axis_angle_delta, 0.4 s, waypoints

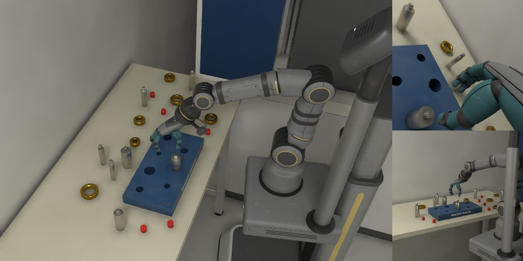R 433 64 128, 0 -1 -100, 98 19 0, 46, tips 12 10 104, 20 68 105, 5 69 105. Base. Camera 254 1010 1118, 7 -72 -69, -99 -12 2

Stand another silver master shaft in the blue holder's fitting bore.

position: 14.1 -1.5 -1.3; rotation: 0.54 -0.29 -0.79 0.7; gripper: 4.6; thumb: 0.0 0.1 0.0; index: 0.0 0.0 0.0; middle: 0.0 0.1 0.0
